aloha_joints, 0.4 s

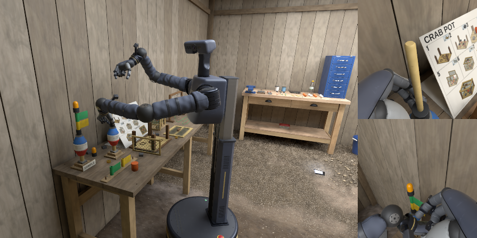R joints 98 40 -59 106 -101 78 -94, 539 -56 1295, 5 64 -76, 100 -8 0, 33, tips 15 14 124, 15 79 125, 7 44 74, -10 40 66, -21 39 60. L joints 77 8 -75 51 107 -59 -8, 621 -91 995, -38 -32 -87, -64 77 0, 19, tips 14 -29 124, 25 -63 125, 5 -64 125, -10 -43 56, -22 -42 51. Torso joints 719. Base. Camera 376 1264 1428, -14 -95 -29, -99 14 2
[1.351, 0.135, -1.316, 0.889, 1.863, -1.033, -0.134, 0.20, 0.014, -0.029, 0.124, 0.025, -0.063, 0.125, 0.005, -0.064, 0.125, -0.010, -0.043, 0.056, -0.022, -0.042, 0.051, 1.705, 0.701, -1.028, 1.852, -1.765, 1.364, -1.641, 0.34, 0.015, 0.014, 0.124, 0.015, 0.079, 0.125, 0.007, 0.044, 0.074, -0.010, 0.040, 0.066, -0.021, 0.039, 0.060, 0.719, 0.000, 0.000, 0.000]

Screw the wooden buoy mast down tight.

[1.351, 0.153, -1.328, 0.928, 1.842, -1.002, -0.075, 0.30, 0.014, -0.023, 0.124, 0.025, -0.070, 0.126, 0.005, -0.071, 0.125, -0.011, -0.042, 0.057, -0.021, -0.041, 0.051, 1.706, 0.701, -1.028, 1.852, -1.765, 1.365, -1.641, 0.34, 0.014, 0.014, 0.124, 0.015, 0.079, 0.125, 0.007, 0.044, 0.074, -0.010, 0.040, 0.066, -0.021, 0.039, 0.060, 0.719, 0.000, 0.000, 0.000]
